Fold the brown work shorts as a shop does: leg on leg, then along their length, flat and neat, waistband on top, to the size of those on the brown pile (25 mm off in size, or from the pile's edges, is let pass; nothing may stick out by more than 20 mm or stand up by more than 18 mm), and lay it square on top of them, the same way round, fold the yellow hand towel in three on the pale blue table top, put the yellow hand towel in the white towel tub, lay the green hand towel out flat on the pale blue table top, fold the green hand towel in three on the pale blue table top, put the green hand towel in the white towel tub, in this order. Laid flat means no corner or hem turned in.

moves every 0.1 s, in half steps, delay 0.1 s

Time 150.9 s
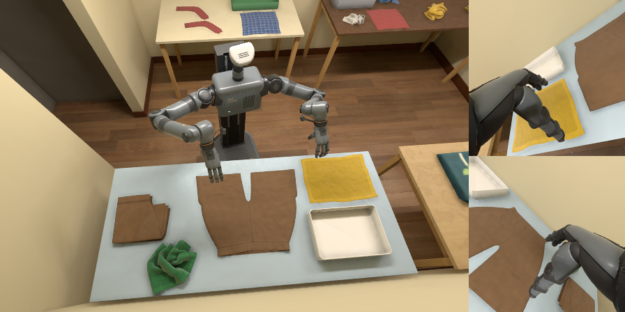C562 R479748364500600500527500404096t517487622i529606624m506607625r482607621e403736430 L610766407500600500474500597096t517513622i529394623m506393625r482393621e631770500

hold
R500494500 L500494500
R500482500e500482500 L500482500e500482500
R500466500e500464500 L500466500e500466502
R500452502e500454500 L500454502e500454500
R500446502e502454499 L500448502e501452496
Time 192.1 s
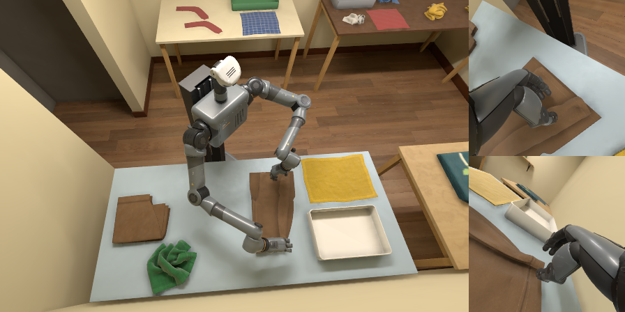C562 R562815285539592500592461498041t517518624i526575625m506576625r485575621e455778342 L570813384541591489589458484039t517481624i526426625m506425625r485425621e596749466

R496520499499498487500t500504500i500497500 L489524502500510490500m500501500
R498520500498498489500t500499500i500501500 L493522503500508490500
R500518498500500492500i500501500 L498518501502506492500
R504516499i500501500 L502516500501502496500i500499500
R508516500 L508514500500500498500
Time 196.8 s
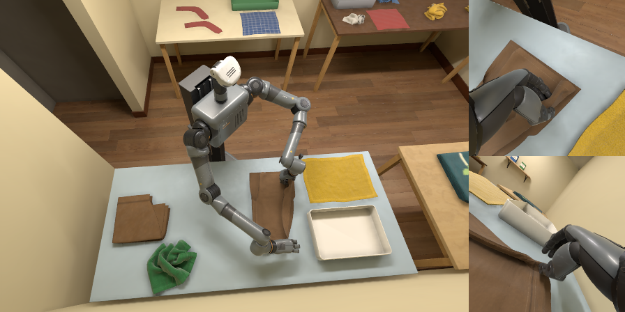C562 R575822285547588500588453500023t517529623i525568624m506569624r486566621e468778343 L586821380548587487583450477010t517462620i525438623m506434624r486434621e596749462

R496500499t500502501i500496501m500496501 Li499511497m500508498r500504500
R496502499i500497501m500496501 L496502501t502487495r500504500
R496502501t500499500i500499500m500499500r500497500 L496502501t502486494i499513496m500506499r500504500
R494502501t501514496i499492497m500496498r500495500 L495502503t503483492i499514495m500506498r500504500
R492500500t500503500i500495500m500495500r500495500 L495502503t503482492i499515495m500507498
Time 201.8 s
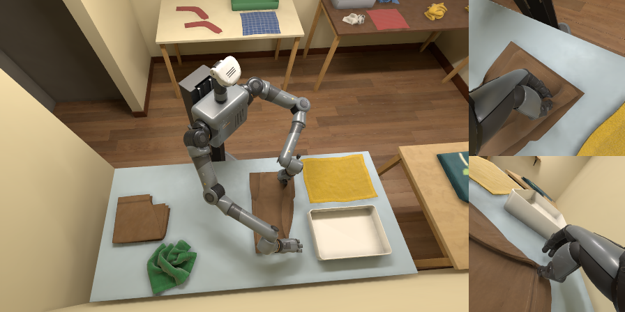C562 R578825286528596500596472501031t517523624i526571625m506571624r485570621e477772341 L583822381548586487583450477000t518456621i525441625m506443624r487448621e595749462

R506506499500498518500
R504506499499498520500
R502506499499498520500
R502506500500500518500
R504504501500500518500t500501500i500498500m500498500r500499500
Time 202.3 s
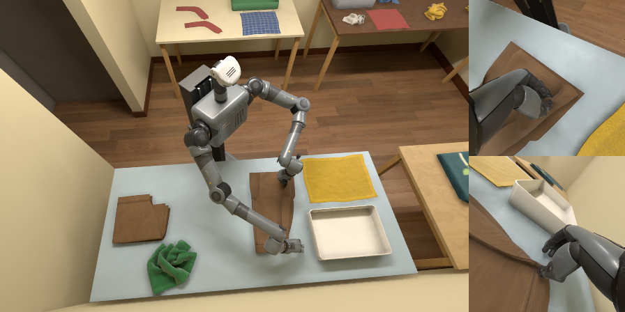C562 R579827285510599500599490503030t517524623i526571625m506571624r485571621e486765340 L583822381549586487583450477000t518456621i525441625m506443624r487448621e595749462

Rt500504500i500497500m500499500r501494500
R500502500499498504500t500501500m500498500r500498500
R496502499t500504499i500497499r500495500
R498502500500500500500t501512497i499493498m500496499r500496500
R496502499t500502500i500498500m500496500r500499500
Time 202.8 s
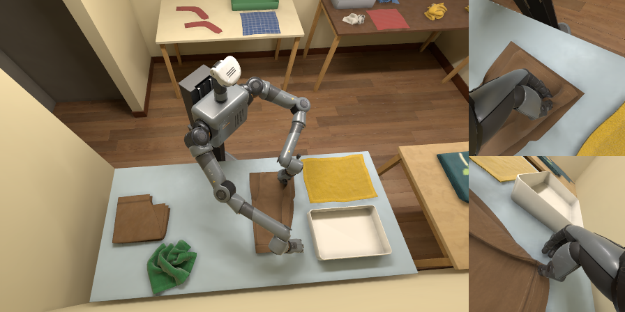C562 R578827285503600500600497503024t517527623i525567624m506568624r486566621e489763341 L583822381548586487583450477000t518456621i525441625m506443624r487448621e595749462

R496500501t500505499i500497499m500498499r500498500
R494500501t499496502i500502501m500499501r500499500
R492502498t500500502i500498501m500496501r500496500
R492500498t500500501r500495500
R492502500t500503500i500496500m500495500
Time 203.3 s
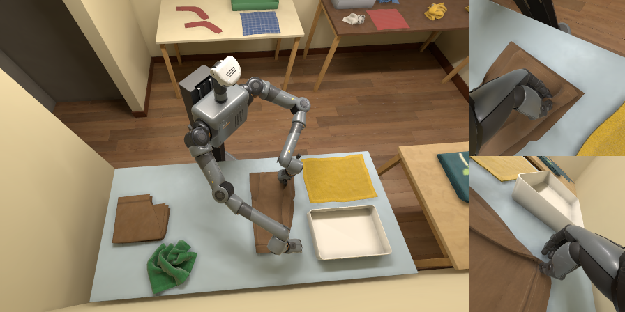C562 R577827285503600500600497503015t517532623i525564625m506563625r486562621e486764340 L583822381548587487583450477000t518456621i525441625m506443624r487448621e595749462

R490504500t500504500i499494500m500494500r500495500
R488502499m500494500r500495500
R492502500t500502501i499495500m500494500r500495500
Rt499502501i499494500m500494500r500495500
Rt499503501i499494500m500494500r500495500
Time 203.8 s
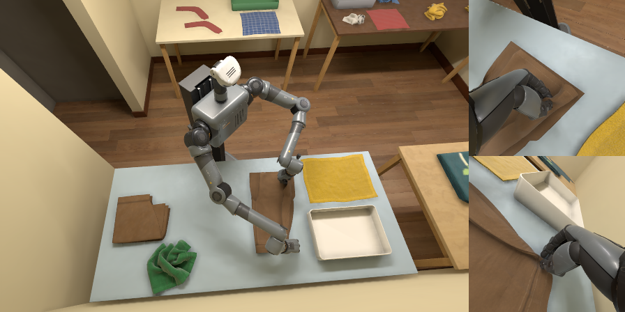C562 R575827285503600500600497503001t517538623i524556625m506555625r487554621e484766340 L583822381548586487583450477000t518456621i525441625m506443624r487448621e595749462

Rt500504500i499493499m500493499r500495500
Rt500506500i499493499r500496500
Rt500508499
Rt502515495i499491497m500494497
Rt503528488i499484493m500490495
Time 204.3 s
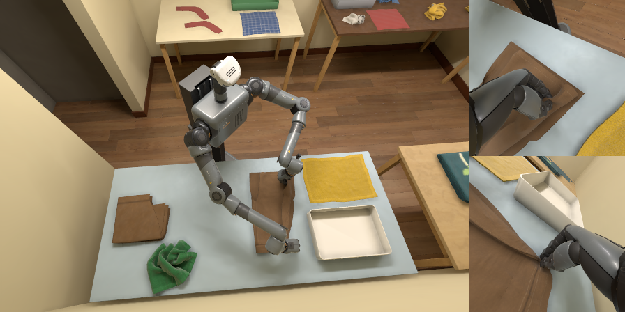C562 R575827285503600500600497503000t516540625i524550625m506550626r487548621e484766340 L583822381548586487583450477000t518456621i525441625m506443624r487448621e595749462

Rt506536481i498479490m500488493
hold
hold
R500500500
R500496500t506533483i498480490m500489494
R500488500t505524489i499487494m500494496r500502500 L502500500500500502500
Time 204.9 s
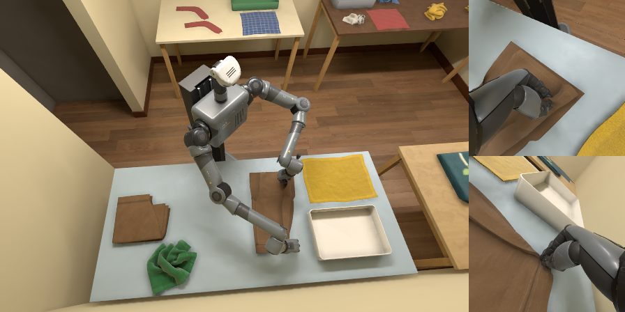C562 R575827285503600500600497503000t515544623i524549624m506549625r487548621e483766339 L583822381548587487583450477000t518456621i525441625m506443624r487448621e595749462

R500480500500502502500t503511496i500497498m500498498
R500472500t502494500i501507500m500508501r499507500 L502498500499498504500
R500466500t501497500i500501500m500503500r500503500 L502496500
R500460500501502502500t501492500i500505500m500507500r499507500 L502494500499498504500
R498454500t501497500i500502500m500502499r500503500e487486487 L502492500501498506500
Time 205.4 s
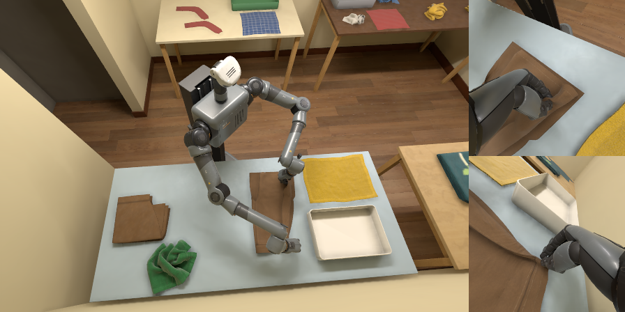C562 R574820285502600500600498502000t516541623i524554625m506554625r487553621e481765338 L584822381546588487585452478000t518456621i525441625m506443624r487448621e596749463

R498448500500502502500t501493500i501507499m500507499r499508500 L502490500501498506500
R498448500500504502500t500498500i500503500m500502500r500503500 L500488500501498506500
R498446500t500493500i501507500m500507500r499507500 L500484502502496511500
R494444499t500497500i500503500m500503500r500502500 L501478502501496515500
R490444498t500492500i501507500m500507500r499507500 L500468502502496517500
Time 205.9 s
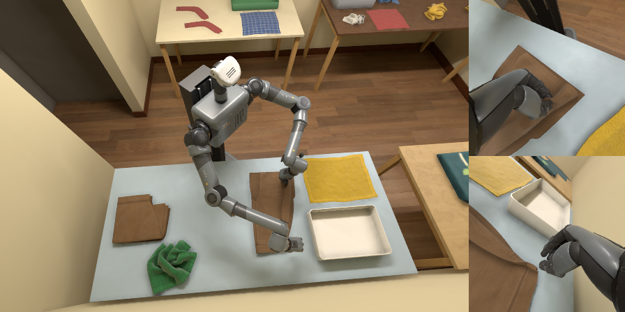C562 R574806285501600500600499499012t517533623i525561625m506561624r486562621e478761334 L584818381539591489589459480000t518456621i525441625m506443624r487448621e596748464

R484446496t500497500i500502500m500502500r500502500 L496460501504494517500
R481446495t500493500i501507500m500507500r499507500 L496454501504494517500
R479448495t500498500i500502500m500502500r500502500 L494450501502494517500
R479450495t500493500i501507500m500507500r499507500 L492448500502494519500
R481452495t500497500i500502500m500502500r500502500 L492448500504494519500
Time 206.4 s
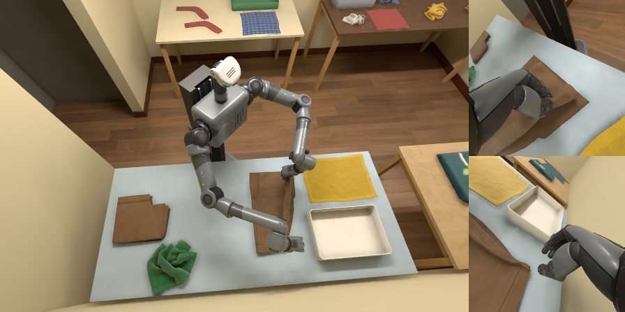C562 R569792284501600500600499499025t517526623i525568625m506568624r486568621e473758331 L582807381524597493595475484000t518456621i525441625m506443624r487448621e597745465

R482456498t500493500i501507500m500507500r499507500 L490450500505494515500
R482460498t500498500i500502500m500502500r500502500 L485452501503496513500e504480501
R482464500t500493500i501506500m500507500r499506500 L477452501502496511500
R482464500t500498500i500502500m500502500r500502500 L473450500502494511500
R484464500t500493500i501507500m500507500r499507500 L467450499504494511500
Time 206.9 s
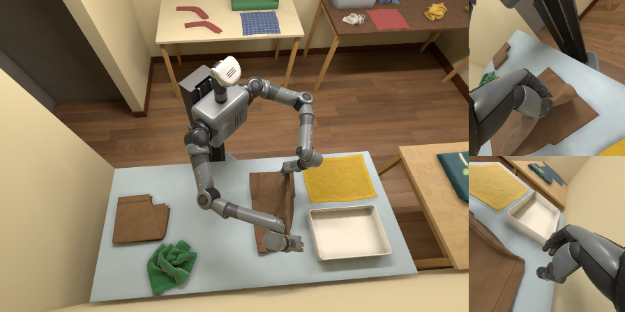C562 R564780283501600500600499499041t517519623i526575625m506576625r485576621e469755329 L577793382512599496599488488000t518456621i525441625m506443624r487448621e598741465

R486466499t500498500i500502500m500502500r500502500 L464452498504494511500
R486470499t500493500i501506500m500506500r499506500 L460452497502496511500
R484474498t500498500i500502500m500501500r500502500 L457454498502496511500
R484478498t500493500i501507500m500506500r499507500 L457456498502494509500
R486480499500500502500m500505500 L456460496503494507500
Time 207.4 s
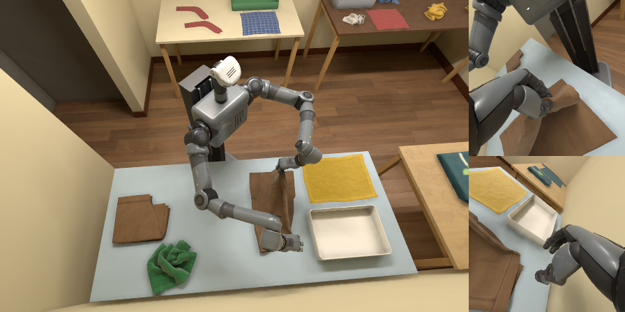C562 R560772282501600500600499499052t517513623i527581625m506581625r484582621e467753328 L566780381502600499600498493000t518456621i525441625m506443624r487448621e598739463

R487484501 L454462495501496504500e500486492
R490486500i500501500r500501500 L451464497e500480490
R488486499 L449466497500498500500
R488486499 L446468496500496500500
R490490500 L444468495
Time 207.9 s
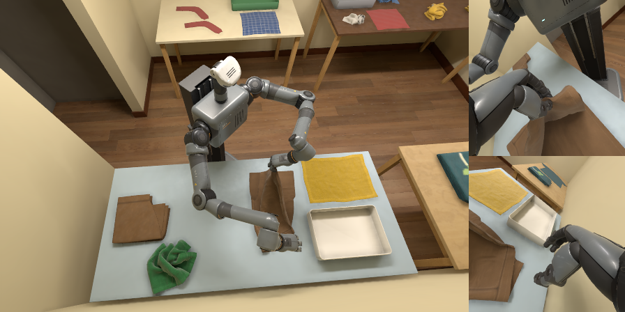C562 R557768282500600500600500499062t517508623i527586625m506586625r484586621e465752327 L553771380501600500600499496000t518456621i525441625m506443624r487448621e598735460

R492492500 L446472496500498502500
R494494501 L451476497500496502500
R494496501 L460482497
L467486499
R498498500 L474488498
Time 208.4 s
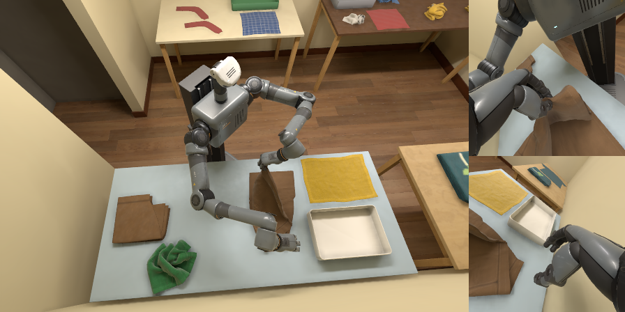C562 R555766282500600500600500499062t517508623i527586625m506586625r484586621e464751327 L540764379500600500600500499000t518456621i525441625m506443624r487448621e597733456

R498498500 L482492500
L490496500
hold
L498500500
hold
